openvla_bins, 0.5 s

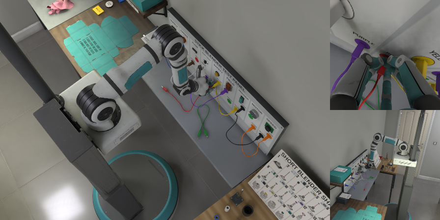R 253 -134 1786, 68 -8 73, 36 91 -23, 6, tips 0 -9 144, 5 -1 142, 6 8 146, -3 13 146, -11 -8 146. Base. Camera 1692, -7 -45 -89

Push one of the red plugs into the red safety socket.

131 126 129 128 128 128 62 128 134 121 122 130 118 125 123 117 132 124 117 133 130 117 128 128 128
